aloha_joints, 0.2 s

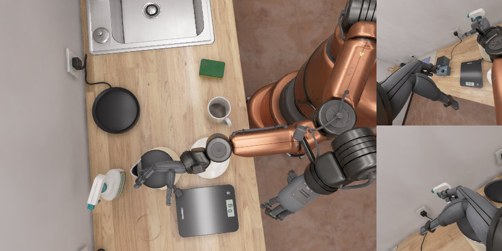R joints -22 95 -101 68 160 21 15, 783 -325 302, 96 23 -12, 21 -96 -16, 81, tips 13 -10 103, 18 89 104, 3 90 105, -11 90 102. L joints -37 47 2 56 -43 62 47, 579 -105 431, 0 0 -100, -100 0 0, 81, tips 13 10 103, 18 -89 104, 3 -89 105, -11 -90 102. Torso joints 273. Camera 667 -303 1086, -11 -8 -99, -63 78 1
[-0.642, 0.825, 0.032, 0.972, -0.750, 1.089, 0.814, 1.00, 0.013, 0.010, 0.103, 0.018, -0.089, 0.104, 0.003, -0.089, 0.105, -0.011, -0.090, 0.102, -0.384, 1.662, -1.757, 1.179, 2.787, 0.372, 0.262, 1.00, 0.013, -0.010, 0.103, 0.018, 0.089, 0.104, 0.003, 0.090, 0.105, -0.011, 0.090, 0.102, 0.273]

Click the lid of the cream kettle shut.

[-0.641, 0.825, 0.033, 0.972, -0.750, 1.089, 0.814, 1.00, 0.013, 0.010, 0.103, 0.018, -0.089, 0.104, 0.003, -0.089, 0.105, -0.011, -0.090, 0.102, -0.244, 1.629, -1.732, 0.958, 2.753, 0.291, 0.273, 1.00, 0.013, -0.010, 0.103, 0.018, 0.089, 0.104, 0.003, 0.090, 0.105, -0.011, 0.090, 0.102, 0.273]
